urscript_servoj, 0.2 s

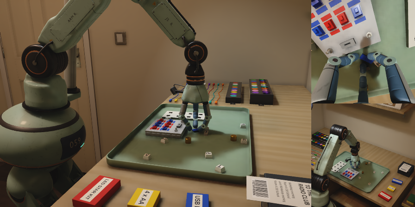R joints -10 32 99 -3 40 -27, 488 84 26, 0 -1 -100, 78 62 0, 25, tips 0 -21 147, 18 10 147, -17 10 147. Torso joints 258. Base. Camera 644 -768 352, -32 91 -27, 95 32 -4
servoj([-0.1663, 0.5662, 1.7299, -0.0507, 0.6958, -0.4678])
rq_move(210)
set_thumb([0.000, -0.021, 0.147])
set_index([0.018, 0.010, 0.147])
set_middle([-0.017, 0.010, 0.147])
set_torso([0.258])
set_base([0.000, 0.000, 0.0000])

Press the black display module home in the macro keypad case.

servoj([-0.1654, 0.5769, 1.7323, -0.0512, 0.6811, -0.4695])
set_thumb([0.000, -0.020, 0.147])
set_index([0.017, 0.009, 0.147])
set_middle([-0.018, 0.010, 0.147])
